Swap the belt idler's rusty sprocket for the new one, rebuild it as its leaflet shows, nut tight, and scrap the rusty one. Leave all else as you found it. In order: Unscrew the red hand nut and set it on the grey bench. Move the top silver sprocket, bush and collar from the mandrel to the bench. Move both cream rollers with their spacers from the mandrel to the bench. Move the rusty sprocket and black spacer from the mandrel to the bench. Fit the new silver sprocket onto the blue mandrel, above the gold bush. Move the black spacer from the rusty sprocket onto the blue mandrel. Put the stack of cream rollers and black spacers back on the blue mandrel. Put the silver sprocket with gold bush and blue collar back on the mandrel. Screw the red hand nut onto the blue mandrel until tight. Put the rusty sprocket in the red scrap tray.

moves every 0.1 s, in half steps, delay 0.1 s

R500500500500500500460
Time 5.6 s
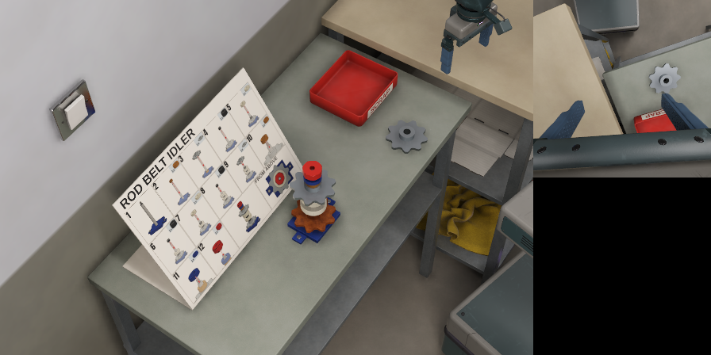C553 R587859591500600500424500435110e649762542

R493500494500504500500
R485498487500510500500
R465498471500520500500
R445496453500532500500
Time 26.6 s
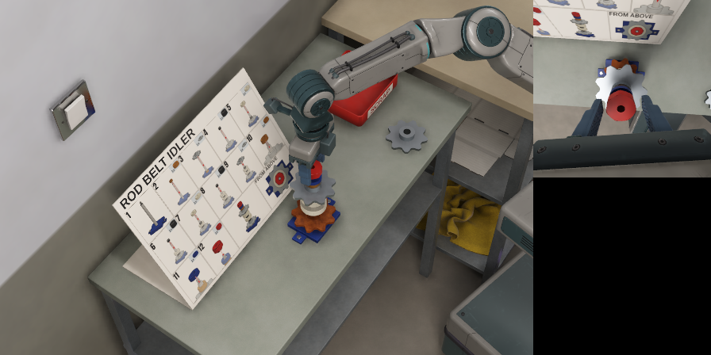C553 R502863520500600500553500585055e583806556

R501500498500616500500
R501500498500616500500
R500500500500616500500
R500498500500616500500e506490485
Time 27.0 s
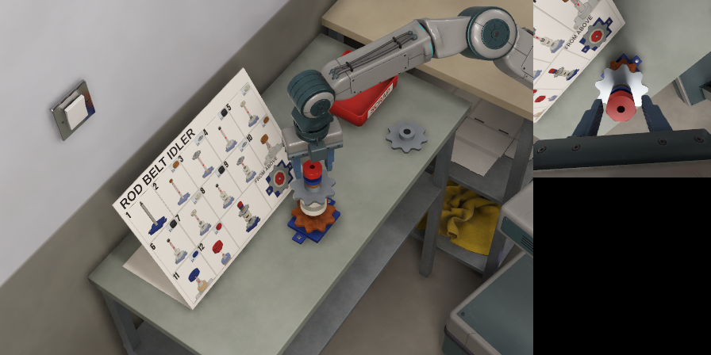C553 R502864520500600500599500517055e584802553

R500498500498616499500
R500500500498614499500
R500500500499614502500
R500500500500616500500
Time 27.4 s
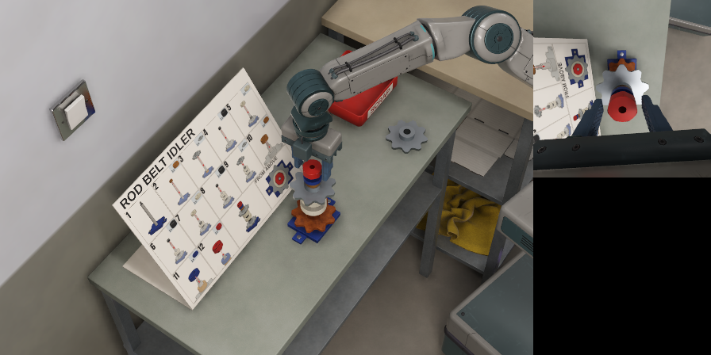C553 R502864520500600500579499439055e585799549

R502500501500616500500
R502500501500616500500
R500498500500616500500
R500500500500616500500e502494484
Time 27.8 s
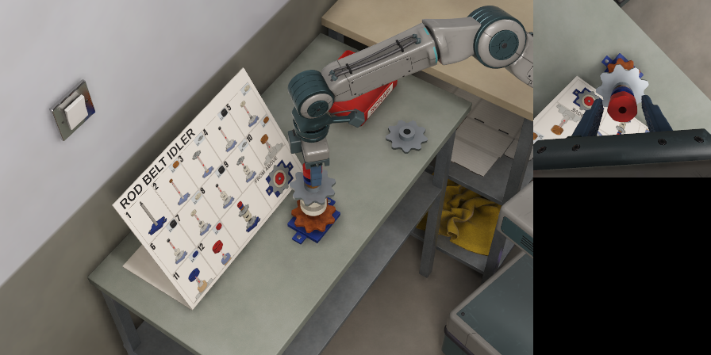C553 R502864520500600500507500400055e587797544

R500502500500614500500
R502500501499614502500
R500498500499616502500
R500498500499616502500
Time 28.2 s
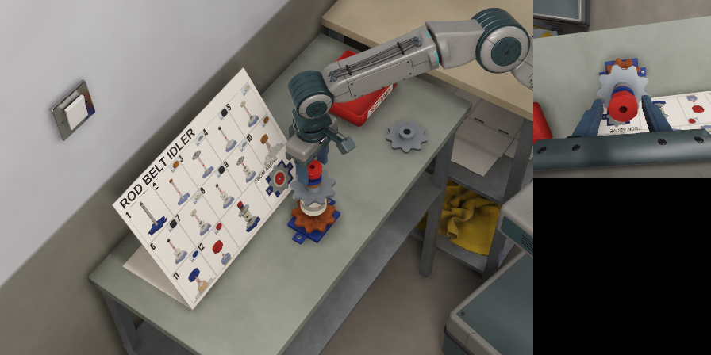C553 R502864520500600500431500427055e587795540

R500500500498616499500
R502500499498614499500
R500500500500614500500
R500500500500616500500
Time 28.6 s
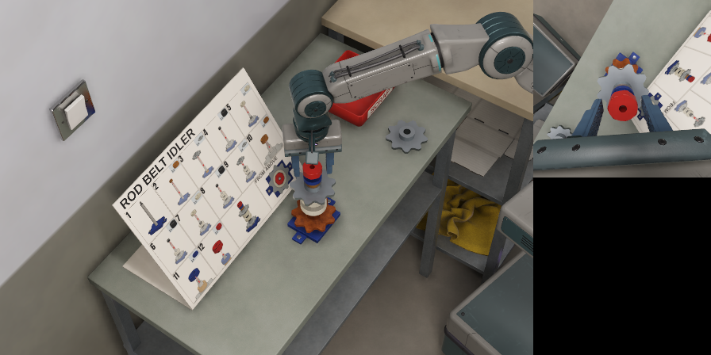C553 R502864520500600500400500502055e588794536

R500500500499616502500
R500500500499608502500
R500500500500568500500
R500500500500526500500
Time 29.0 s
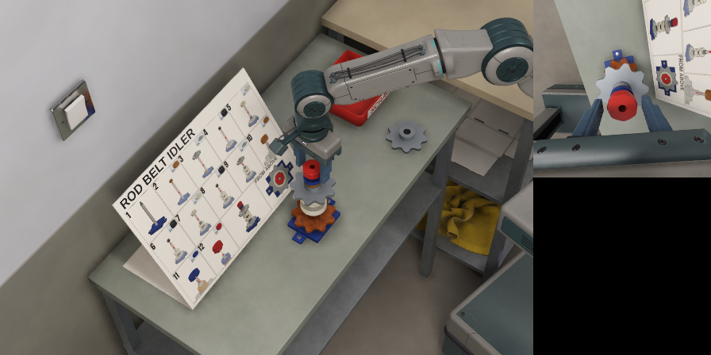C553 R502864520500600500433500574055e589793531

R501500502500504500500
hold
R500500500
hold
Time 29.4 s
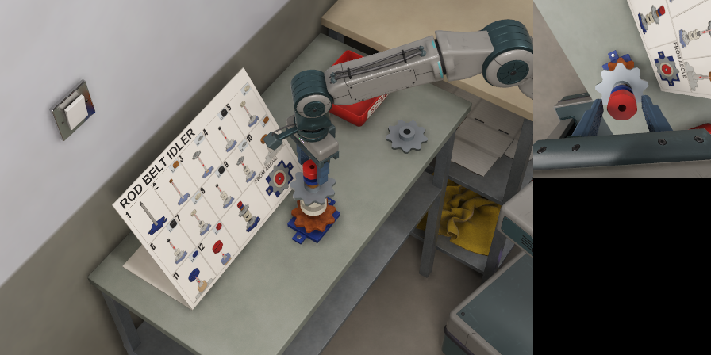C553 R502864520500600500443500582055e589793530

R501500498500476500469e499502512
R502500501500432500500
R501500502500398500500
R502500501501384498500
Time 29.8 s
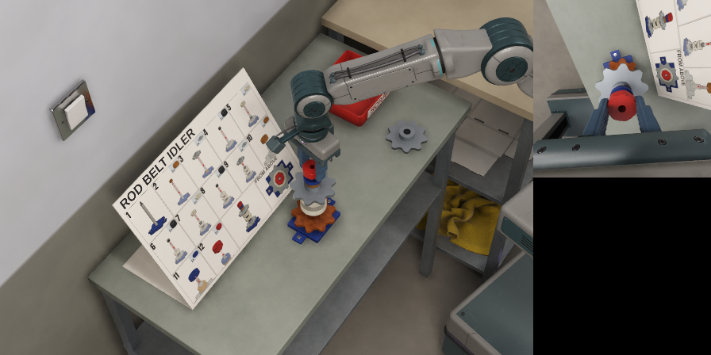C553 R502864520500600500427500568037e589793532

R502500501501382498500
R502500501500384500500
R502498501500384500500
R502498501502384499500
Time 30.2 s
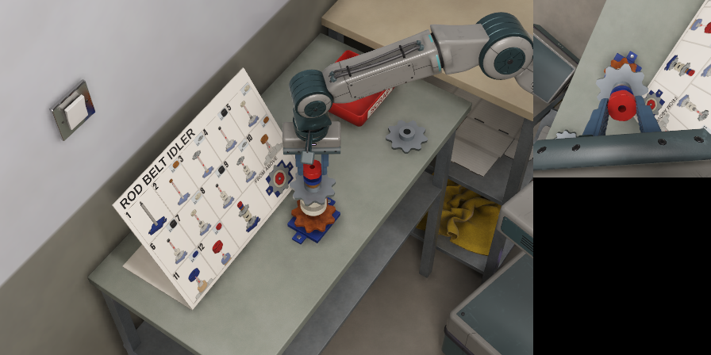C553 R502864520500600500400500491036e588794536

R502498501502384501500
R504498501502384501500
R504498501502384501500e493508525
R504498501502384501500
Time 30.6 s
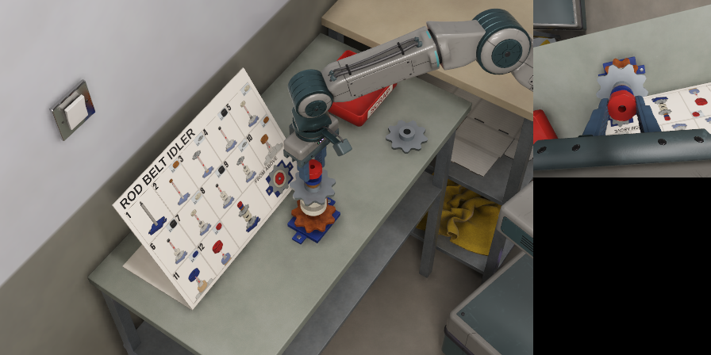C553 R502864520500600499432500427036e587795541

R504498501502386501500
R504498501502386501500
R504498501502384501500
R504498501502384501500
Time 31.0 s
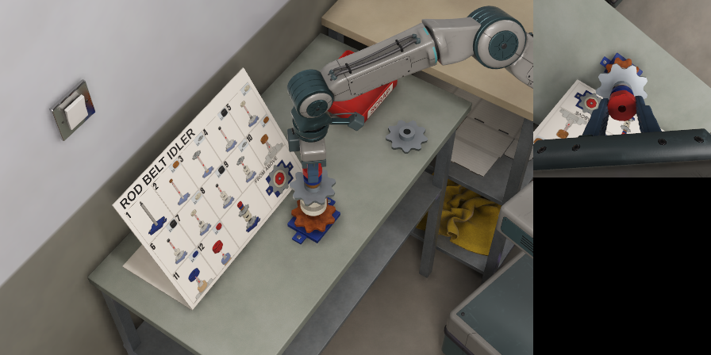C553 R502864520500600499508499400036e586797545

R504498501502384501500e493514523
R504498501502384501500
R503498503502384501500
R503498503502384501500
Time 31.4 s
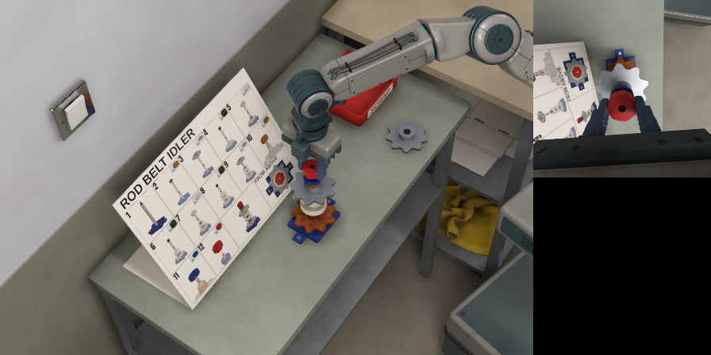C553 R502864520500600499585499448036e585800550

R503498503502384501500
R503498503502384501500
R503498503502384501500
R501498502501386502500e494516521
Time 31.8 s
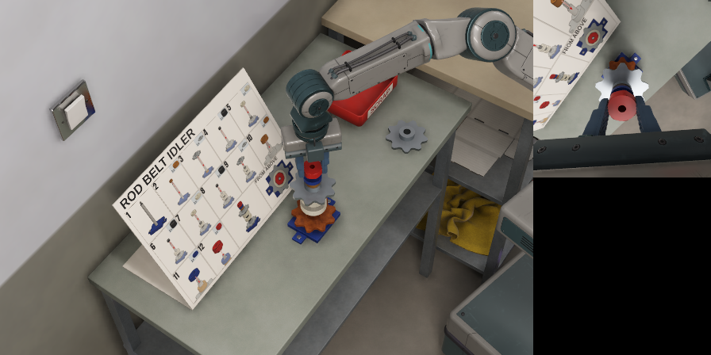C553 R502863520501600499598500518036e584803553

R501498502501386502500
R501498502501384502500
R501496502499408502500
R501498502499454502500
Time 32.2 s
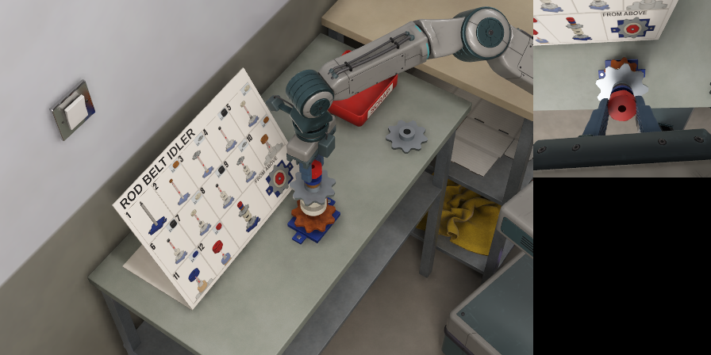C553 R502863520501600500544500590036e582806556

hold
hold
R501496502499500502500
hold
